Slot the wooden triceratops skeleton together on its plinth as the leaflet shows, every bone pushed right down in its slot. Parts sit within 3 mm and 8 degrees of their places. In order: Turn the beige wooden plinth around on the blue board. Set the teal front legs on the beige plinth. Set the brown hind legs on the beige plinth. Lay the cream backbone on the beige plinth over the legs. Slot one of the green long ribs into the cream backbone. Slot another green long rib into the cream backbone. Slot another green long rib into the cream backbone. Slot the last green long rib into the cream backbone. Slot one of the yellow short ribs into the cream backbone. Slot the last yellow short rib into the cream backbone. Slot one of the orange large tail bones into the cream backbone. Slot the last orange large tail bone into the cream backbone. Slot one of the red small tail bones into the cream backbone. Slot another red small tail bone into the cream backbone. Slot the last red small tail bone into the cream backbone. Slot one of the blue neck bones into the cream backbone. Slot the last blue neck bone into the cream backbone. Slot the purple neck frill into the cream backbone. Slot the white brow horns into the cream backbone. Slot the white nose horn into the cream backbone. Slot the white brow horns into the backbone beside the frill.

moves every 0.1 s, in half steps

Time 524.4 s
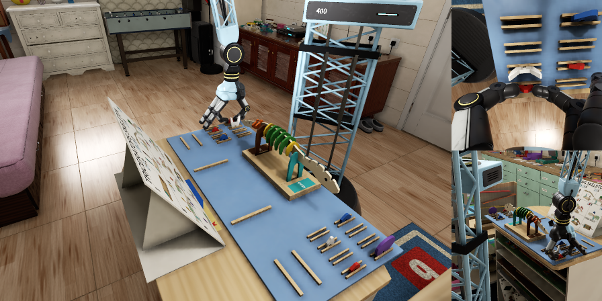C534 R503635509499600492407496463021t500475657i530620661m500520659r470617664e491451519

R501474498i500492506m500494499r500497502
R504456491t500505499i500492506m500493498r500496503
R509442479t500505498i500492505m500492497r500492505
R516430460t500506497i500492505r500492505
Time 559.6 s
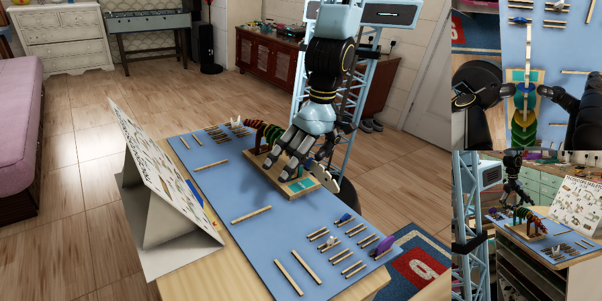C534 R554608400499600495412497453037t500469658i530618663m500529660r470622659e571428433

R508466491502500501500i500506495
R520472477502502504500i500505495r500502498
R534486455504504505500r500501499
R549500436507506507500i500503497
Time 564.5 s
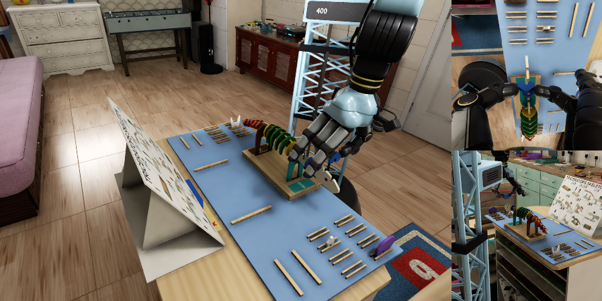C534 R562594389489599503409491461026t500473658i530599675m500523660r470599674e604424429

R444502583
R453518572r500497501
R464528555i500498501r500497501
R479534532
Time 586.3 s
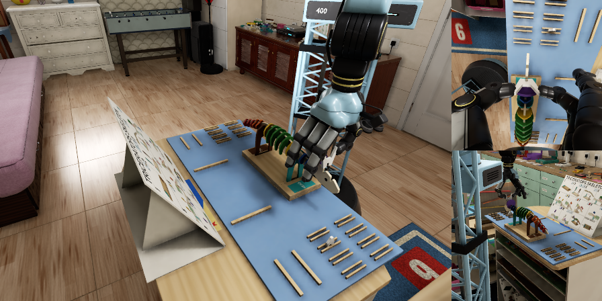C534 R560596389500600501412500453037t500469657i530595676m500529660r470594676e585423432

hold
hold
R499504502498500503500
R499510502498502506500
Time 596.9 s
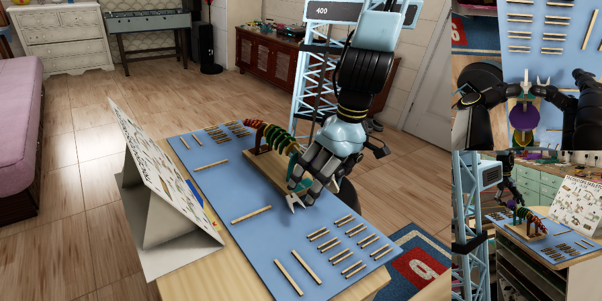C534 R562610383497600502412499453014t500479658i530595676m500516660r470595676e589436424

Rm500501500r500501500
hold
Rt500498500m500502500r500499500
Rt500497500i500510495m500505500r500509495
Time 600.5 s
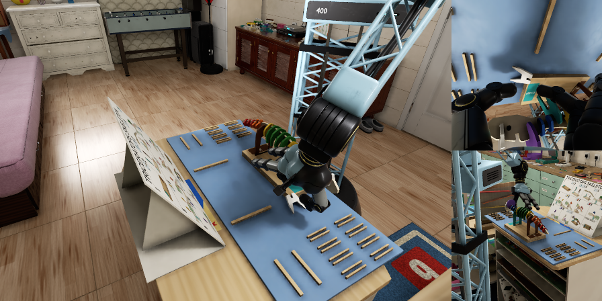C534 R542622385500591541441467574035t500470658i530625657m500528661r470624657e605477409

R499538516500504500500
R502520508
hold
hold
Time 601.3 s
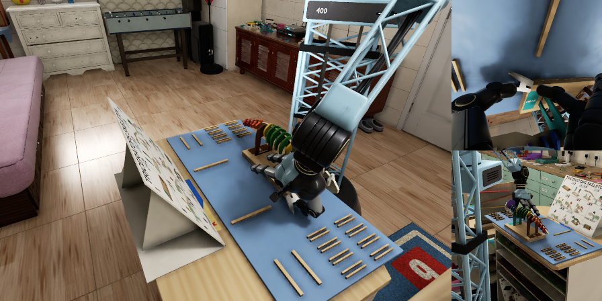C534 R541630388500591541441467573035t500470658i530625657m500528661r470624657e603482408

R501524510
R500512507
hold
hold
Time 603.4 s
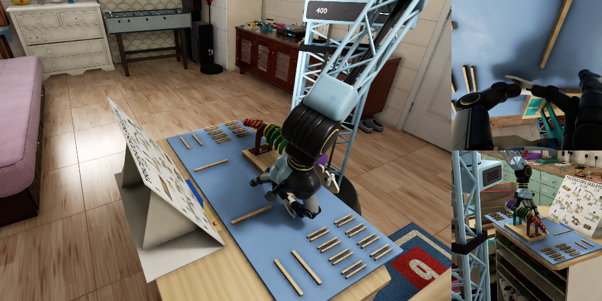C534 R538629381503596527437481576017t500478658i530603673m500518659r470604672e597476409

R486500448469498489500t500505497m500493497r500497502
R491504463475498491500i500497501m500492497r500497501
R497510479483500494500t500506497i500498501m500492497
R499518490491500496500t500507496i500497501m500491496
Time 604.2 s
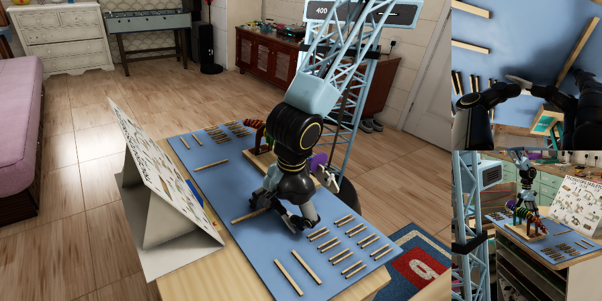C534 R536632373509599508436499577016t500478658i530595676m500517659r470595676e584472412

hold
R498500499r500501500
R498500499503500499500m500495498
R498502499504500498500t500505497m500494497
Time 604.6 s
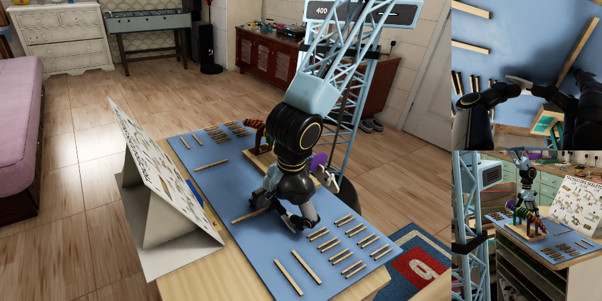C534 R536632372509599509436499577016t500478658i530595676m500518660r470596676e585472412

R500502500504500498500t500503498m500497499r500499500
R500500500504500498500m500497499r500500499
R500500500504498498500t500504498m500496499r500500499
R500502500504498498500t500505497m500494498r500501500
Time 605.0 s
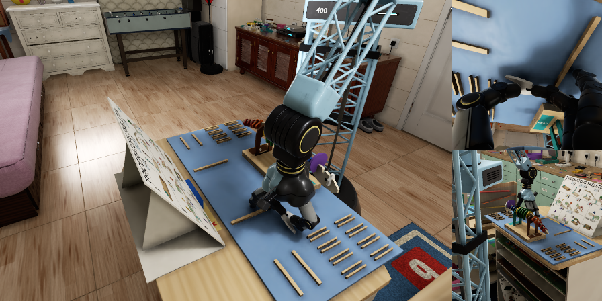C534 R536632372510599512435498576016t500478658i530595676m500517659r470595676e585474411

R500502500504500498500t500503498m500497499r500500501
R500502500504500498500t500504498m500496499
R500502500503500499500t500505497m500495498
R500502500503500499500
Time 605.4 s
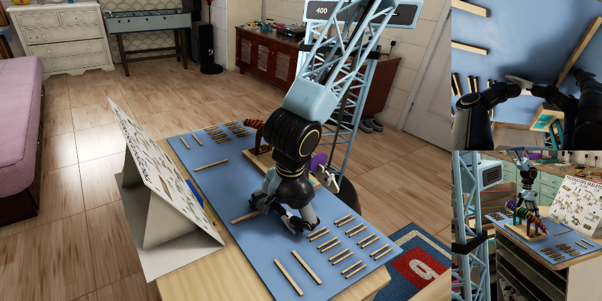C534 R536633372511598514435496576016t500478658i530595676m500517659r470595676e585476411

R500500500504500498500m500493497
R500500500504500498500i500499501m500495498r500499500
R498502499504500498500
R500502500504498498500m500495499
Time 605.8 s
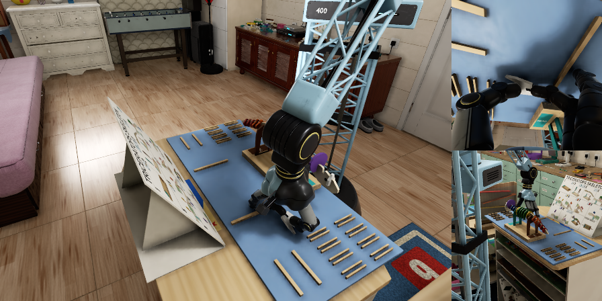C534 R536633372512598517435495576016t500478658i530595676m500517659r470594677e585478411

R500502500
R500502500503500499500
R500502500504500498500t500506497m500494498
R500502500504500498500t500507496m500492497
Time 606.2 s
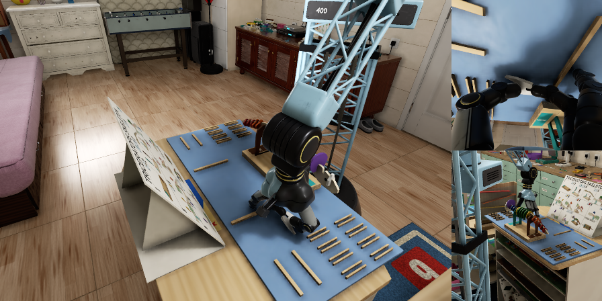C534 R536633372513597520435493576016t500478658i530595676m500517660r470594677e585480410

R498502499504500498500t500505497m500495498
Rt500502498m500497499
Rt500499500i500501500m500500501
Ri500501500m500501500
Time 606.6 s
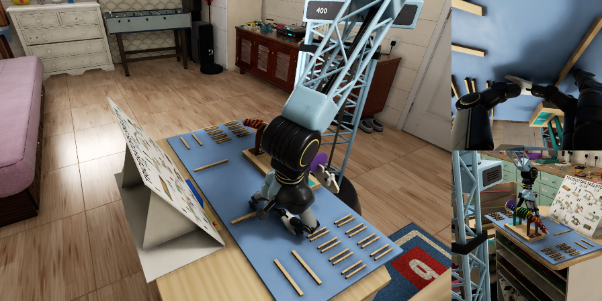C534 R536633372513597522435492575016t500477658i530595676m500517660r470594677e585481410

Rt500499500i500499500
Rt500499500i500499500m500501500
Rt500498500m500502500
Rt500495500i500501500m500506500r500502499
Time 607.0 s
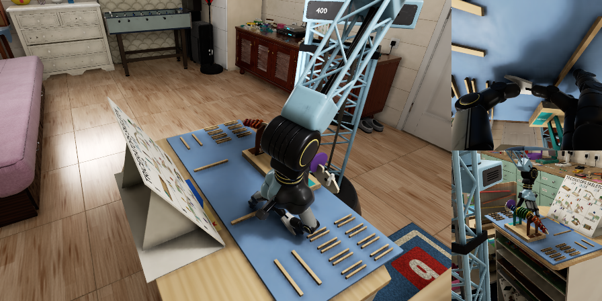C534 R536633372513597522435492575019t500476658i530596676m500519660r470594677e585481410

Rt500492500i500507496m500509500r500515492
Ri500523486m500509500r500517491
Ri500523485r500517490
Ri500517488r500515489
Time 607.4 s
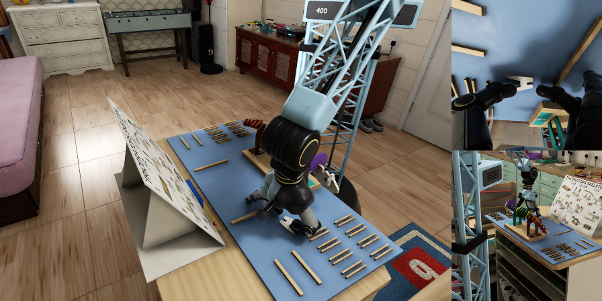C534 R536633372514597522435492575035t500469658i530615665m500528660r470610668e585481410

Ri500509492r500514490
Ri500505495m500501500r500510492
Ri500504497
R500490500t500498500m500503500r500502498
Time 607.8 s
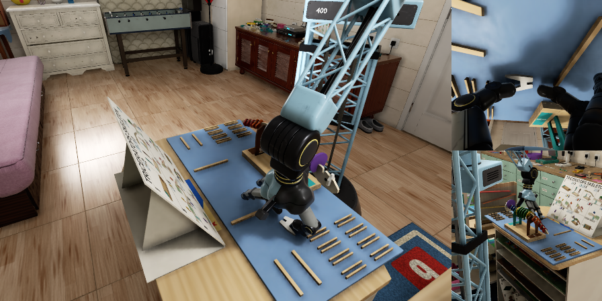C534 R536633372514597522435492575038t500468658i530624657m500529660r470623658e585481410

R500474500500498500500t500494501m500506501
R500466500499492502500t500494502m500506502
R503470499499484502500
R504478500498474503500
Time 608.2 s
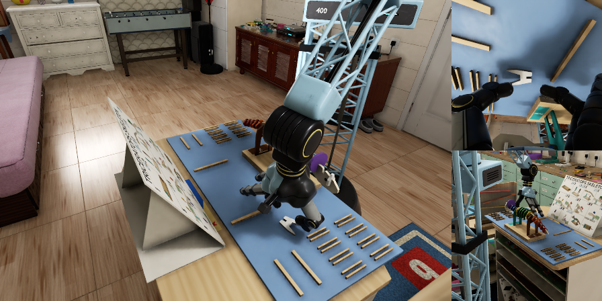C534 R536628372512597521431492572049t500463659i530625657m500535662r470624657e586476411

R503476499495468504500
R504472500492462505500t500499501
R503468502492460505500e526458505
R506466499493460503500
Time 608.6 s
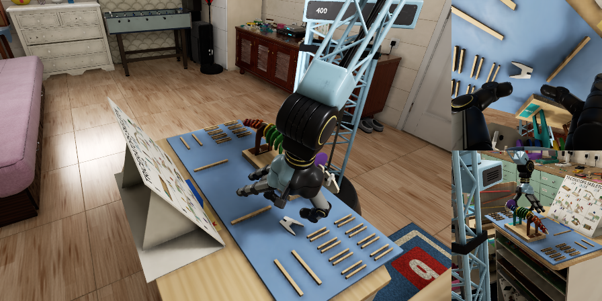C534 R536623372504598519415493553050t500462660i530625657m500536662r470624657e590468411

R506466499493462503500
R503464499493462503500
R504462500492462502500
R506462499492460502500
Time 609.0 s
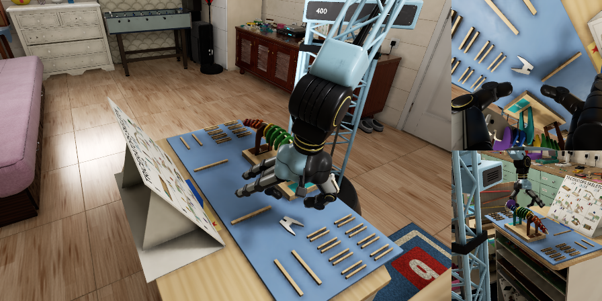C534 R537616372498599514404494528050t500462660i530625657m500536662r470624657e592458414

R504464500493460500500
R503466499493462500500
R501468498493462500500
R506472499491462499500
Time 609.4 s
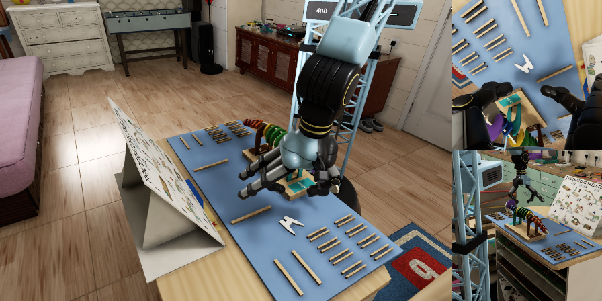C534 R538609371494600508400494501050t500462660i530625657m500536662r470624657e591448418

R506476499492462497500
R504480498492462497500
R504486498492462497500
R503492495492462497500
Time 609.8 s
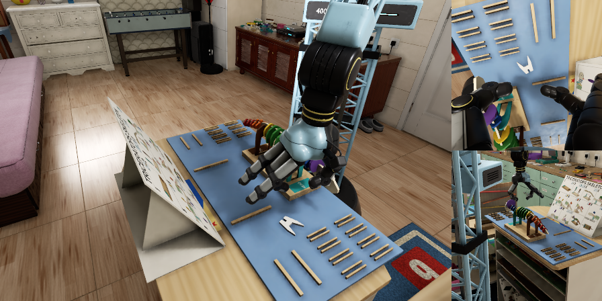C534 R539605371495600500403495474050t500462660i530625657m500536662r470624657e585441422

R504502498493462496500
R502510497493460496500
R503520495494462494500
R503532495494462494500
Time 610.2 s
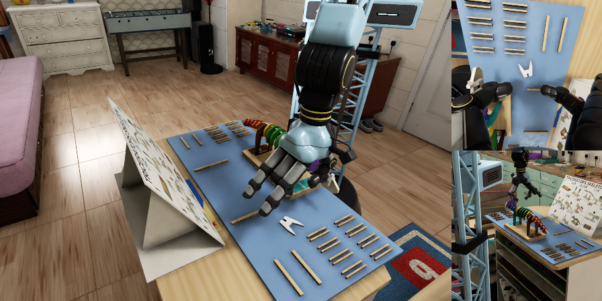C534 R540607370498600495414496449050t500462660i530625657m500536662r470624657e576440425

R503546492494464494500
R503562492494470494500
R504582493496478495500
R504586493497486498500
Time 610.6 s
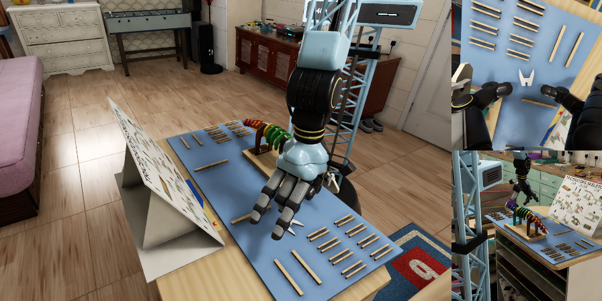C534 R540619368503600493427497432050t500462660i530625657m500536662r470624657e565449424

R504576493
R500548496
R501522498
R500504500
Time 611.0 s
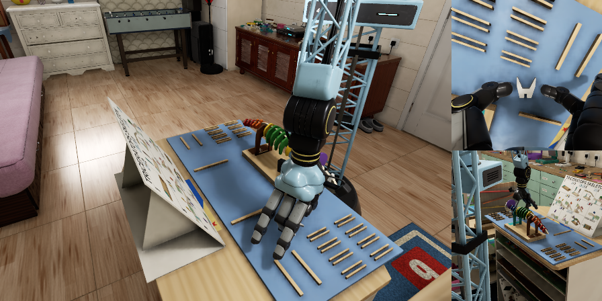C534 R541630367503600492429497430050t500462660i530625657m500536662r470624657e562459422

R502500501498500499500
hold
hold
R499518497500498500500
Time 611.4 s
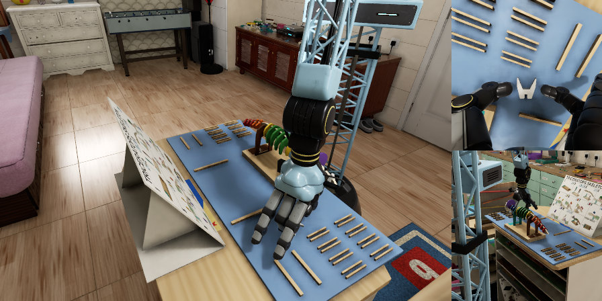C534 R541630367504600492429497430050t500462660i530625657m500536662r470624657e561459422

R500536496
R499542497
R499530497t500502497m500498498
R501514498t500505497m500495498
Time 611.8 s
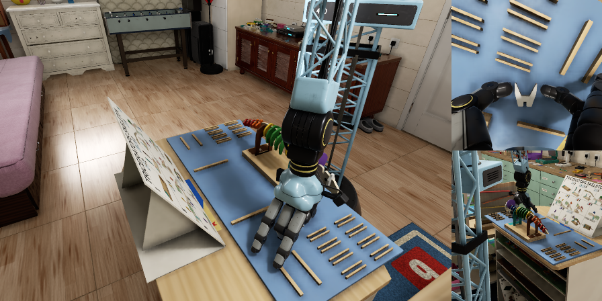C534 R541636366504600492430497429049t500462659i530625657m500535662r470624657e561464420

R500510500
Rt500503500m500496499
R499506502m500495500
Rt500502501m500495500
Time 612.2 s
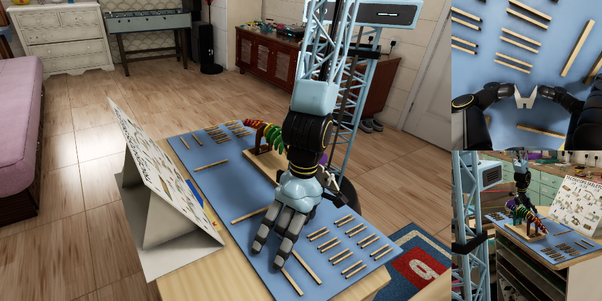C534 R541637366504600492430497429040t500467657i530625657m500530660r470624657e561465420

R499502502t500506501
R500494500t500505501m500495500
R500482500t500501500m500498499r500500501
R499466502t500501499i500497502m500495498r500496504
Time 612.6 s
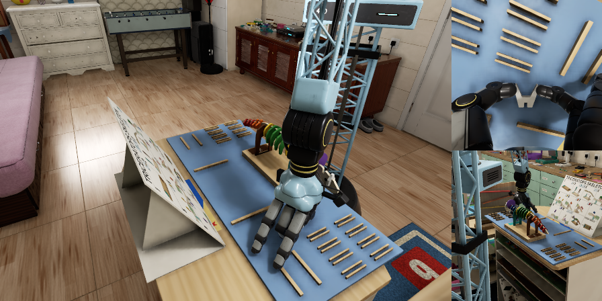C534 R541636366504600492430497429034t500470658i530625657m500527660r470624657e561464421

R498454503i500495504r500494505
R495434504499500497500t500504499i500493506m500494498r500493506
R493418510500500493500t500505499i500492506m500493498r500493506
R484404521497502486500t500506498i500492506m500492497r500492506
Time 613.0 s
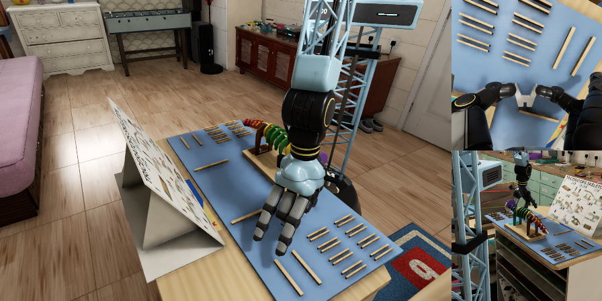C534 R541623367505599491429497429034t500469658i530618663m500526660r470618663e560453425

R475404534495504478500t500506498i500492506m500491497
R468414546494506470500t500507497i500492505m500490496r500496503e400438585
R461426553492508464500i500492505m500489496r500495503e398456587
R459440559490508460500t500508497i500493504m500488495r500494504e401472586
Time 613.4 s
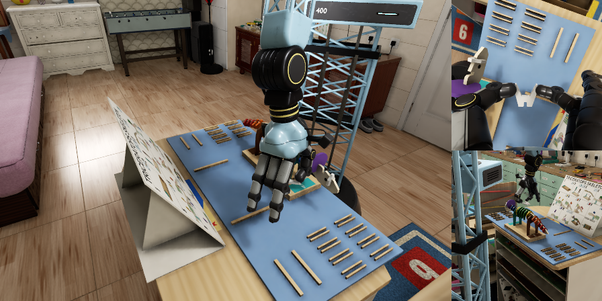C534 R536606376522597486427507432034t500469658i530607670m500526660r470611668e543440440

R456450567489510462500i500492504m500487495r500495503e408482583
R454460570488510464500i500492504r500495503e413492582
R454468575490512465500i500493504r500495503e410502587
R452478578488512466500i500495503e405512596
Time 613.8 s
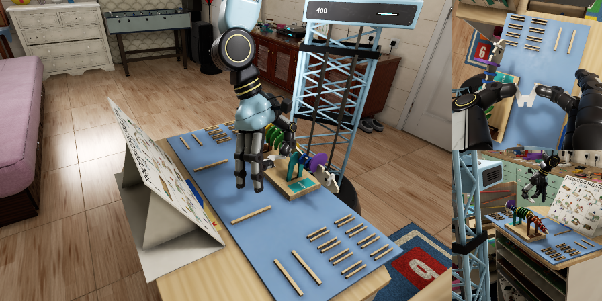C534 R528597389542588477426519436033t500469658i530599674m500526660r470604672e527437456

R446482584487512468500
R443490592486512470500i500497501r500498501
R443496594485514471500
R442502596486514474500
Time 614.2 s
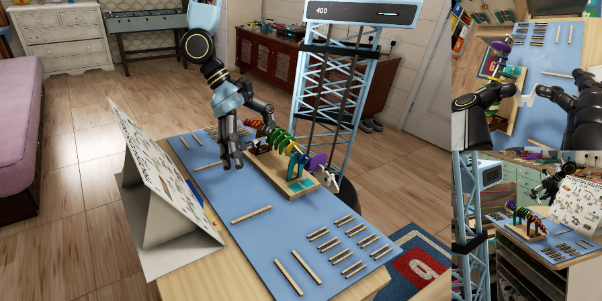C534 R518595406556575465425528440033t500469658i530594676m500526660r470601674e509441477

R440504599484514477500r500498501
R441508598483514479500
R441512598481516481500
R442516596482514484500
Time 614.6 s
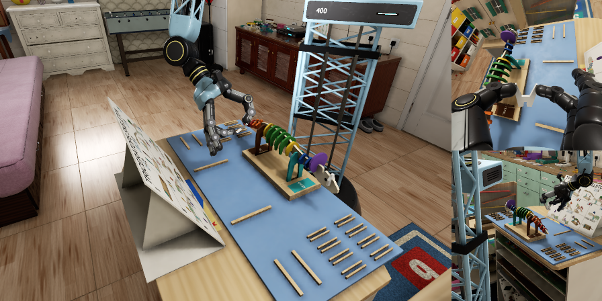C534 R506595426561562451423532444033t500469658i530594676m500526660r470599675e496449500

R444518597481514485500
R445520596479514489500e463554605
R444524597478516490500
R445526596477514492500
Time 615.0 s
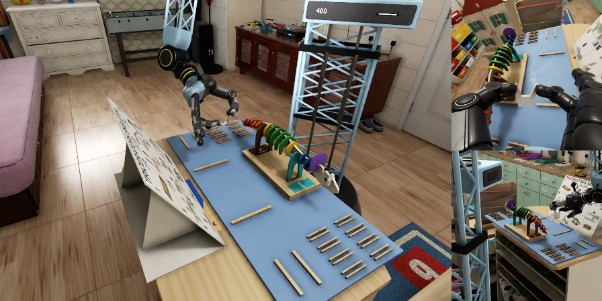C534 R495599445560549437420530448033t500469658i530594676m500526660r470599675e488460521

R447528597476514494500
R446530594473514494500
R446532594471514498500
R448534591468514498500
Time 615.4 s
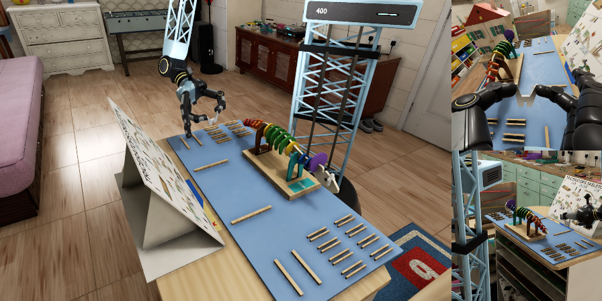C534 R484605463555535424416524450033t500469658i530594676m500526660r470599675e484475544

R451536587466514502500
R456538579463514502500
R461540570462512504500
R467542562465510503500
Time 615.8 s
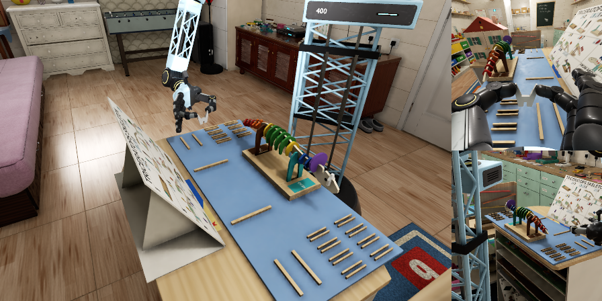C534 R475611480547515413412510454033t500469658i530594676m500526660r470599675e486496563

R468546553467508503500
R477548540475506503500
R489548521486504500500
R497536505
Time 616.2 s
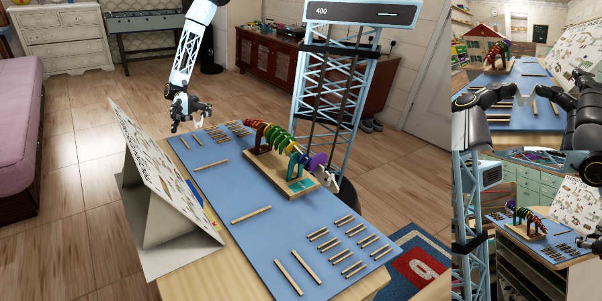C534 R470620488544501410410500456033t500469658i530594676m500526660r470599675e490518570

hold
hold
hold
hold
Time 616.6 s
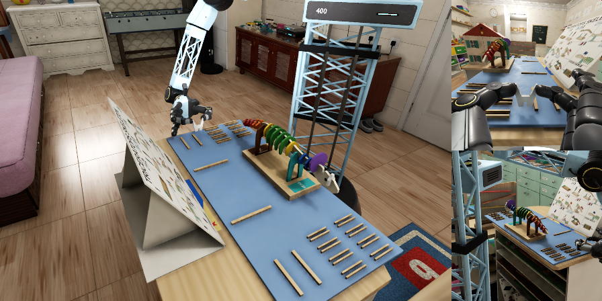C534 R470623488544500410410500456033t500469658i530594676m500526660r470599675e490520569

R500506500497502501500
R502510501496504500500
R504514500496504500500
R503512499496504500500t500509496m500488496r500499500
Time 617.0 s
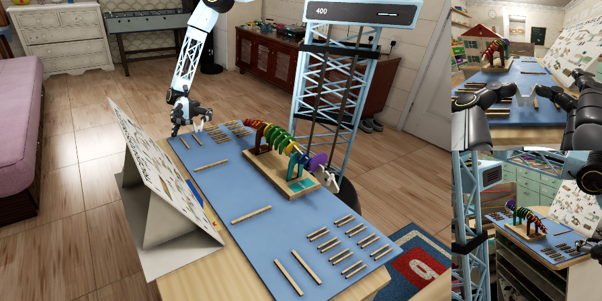C534 R470624488542498409409500458033t500469658i530594676m500526660r470599675e491523570

R503512499
R500510500498502499500
R500508500m500487494r500497501
R501508498
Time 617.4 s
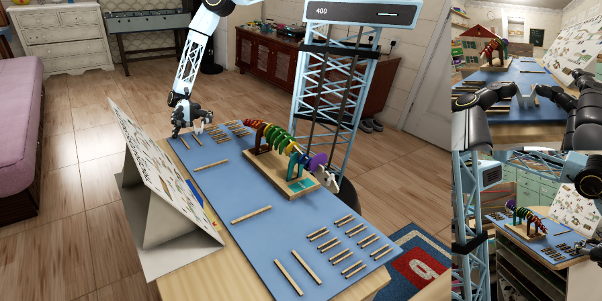C534 R471626488541496409409499459033t500470658i530594676m500527661r470597675e492526570

hold
Rt500506497m500490496
Rt500502499m500496499r500501500
Rt500499500m500501500
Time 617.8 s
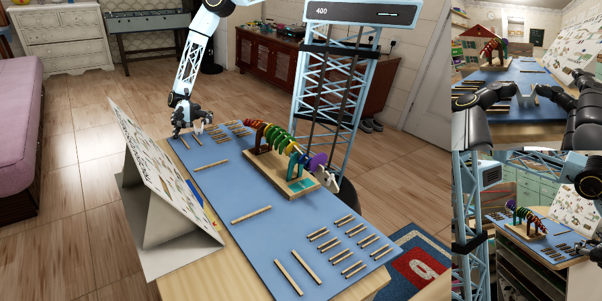C534 R471627488541496409409500459033t500470658i530594676m500527662r470596676e492527570

hold
Rt500498500
Rt500497500i500509496m500504499r500508496
Rt500494500i500519490m500506499r500516491
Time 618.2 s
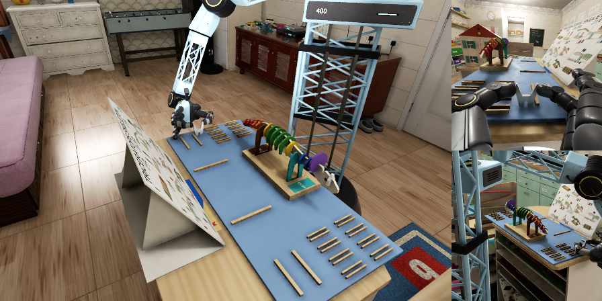C534 R471627488541496409409500459036t500469658i530596676m500528661r470598675e492527570

Rt500493502i500523486m500507500r500521487
Rt500495501i500519487m500505500r500518487
Ri500512491r500510492
R500500504i500507494r500505496
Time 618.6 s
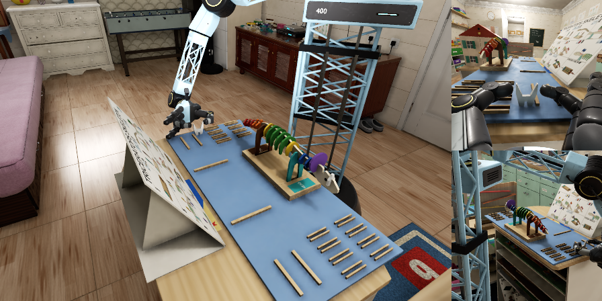C534 R471627488541496409409499459048t500463659i530621660m500535661r470618662e492527570

R494498517r500505496
R487496532i500503497
R487494527505498503500r500504496
R493494515511498505500i500504496
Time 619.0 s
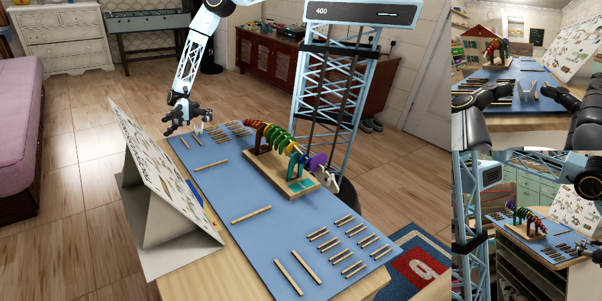C534 R469627493541498409409499459049t500463659i530622660m500535661r470623659e493526572

R496494502521498509500r500502498
R500494500527500513500i500504496e479414491
R501490498532498516500i500505496
R502490497535498516500
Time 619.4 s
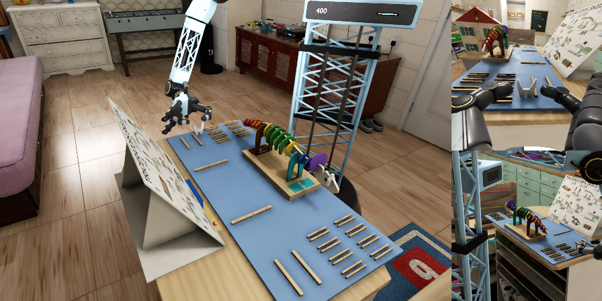C534 R469626493541516410409499458049t500463659i530622659m500535661r470625657e489511570

R502490497535498516500i500503497
R503490495534498517500
R504490493536498518500
R503490492537498517500
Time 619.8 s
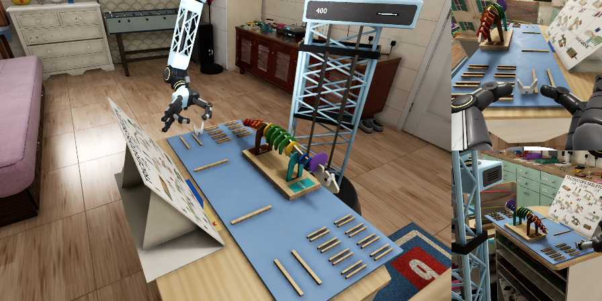C534 R469625492538541417409499458049t500463659i530625656m500535661r470625657e487491565

R503490492537498517500
R503490492536496518500
R504488491536496518500
R505490489536498518500
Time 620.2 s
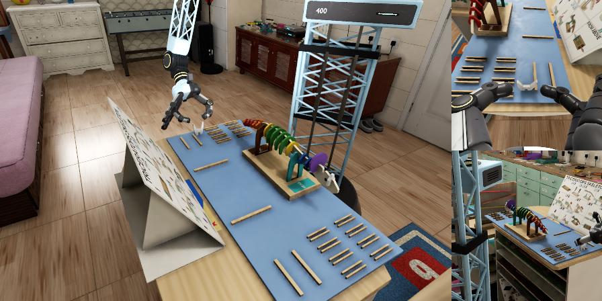C534 R469623491533564430410499456049t500463659i530625656m500535661r470625657e486472555

R505492492535498516500
R505492492535498516500
R504490491536498518500
R505490492536498518500
